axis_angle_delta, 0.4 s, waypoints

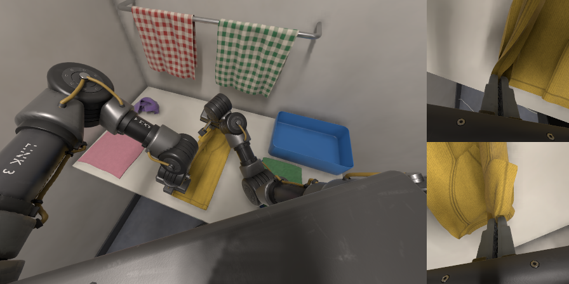R 578 -136 110, 38 0 -93, 56 80 23, 3. L 358 85 61, 15 21 -97, -56 -79 -26, 3. Base. Head -15 56. Camera 119 -19 682, 54 -14 -83, -26 -97 0

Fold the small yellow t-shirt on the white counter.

right position: -1.7 -2.5 -2.5; rotation: 0.79 -0.58 -0.20 2.2; gripper: 0.5
left position: -0.7 -0.9 -0.7; rotation: 0.81 -0.58 0.00 2.5; gripper: 0.4
base: 0.0 0.0 0.0
head: 0.1 0.0
